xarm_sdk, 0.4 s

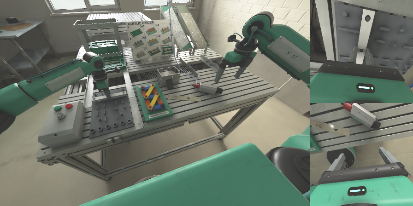R 449 -491 181, 0 -1 -100, 0 -100 1, 110. L 663 98 39, 0 -1 -100, -100 0 0, 25. Camera 131 -25 481, 65 -20 -74, -30 -95 0
right.set_servo_cartesian([449.2, -490.9, 181.2, 179.7, -0.1, 0.0])
right.set_gripper_position(850)
left.set_servo_cartesian([662.8, 98.0, 38.9, 179.9, -0.4, -89.9])
left.set_gripper_position(191)

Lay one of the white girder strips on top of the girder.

right.set_servo_cartesian([449.0, -490.8, 181.4, 179.7, -0.1, 0.0])
left.set_servo_cartesian([659.0, 86.7, 67.8, 179.4, -0.2, -84.6])
left.set_gripper_position(10)
